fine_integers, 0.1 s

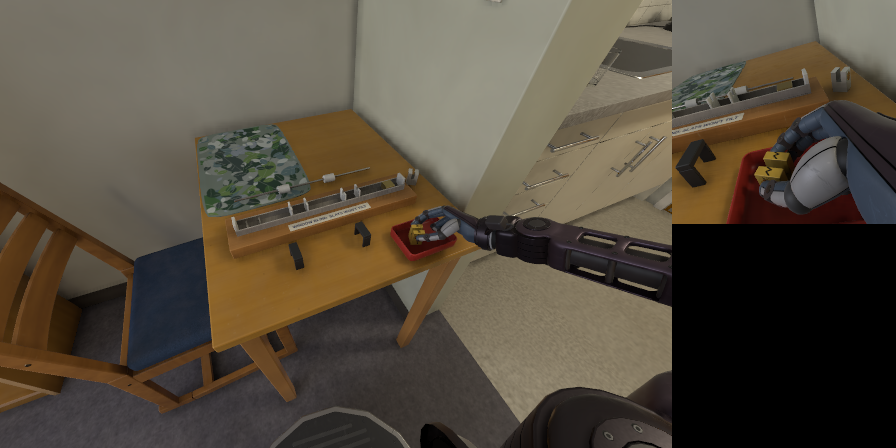R 440 -293 786, 21 80 -56, 97 -24 2, 21, tips 13 22 104, 20 56 105, 5 56 105, -8 36 47, -18 35 43. Base. Head -15 47. Camera 127 -23 1208, 66 -17 -73, -26 -97 0
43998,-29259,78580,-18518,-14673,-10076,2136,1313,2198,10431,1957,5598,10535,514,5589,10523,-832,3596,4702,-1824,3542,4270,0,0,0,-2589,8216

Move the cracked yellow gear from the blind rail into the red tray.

44022,-29254,78539,-18485,-14679,-10132,793,1313,2098,10431,1957,5498,10535,514,5489,10523,-850,3555,4691,-1765,3467,4245,3,-5,1,-2586,8217
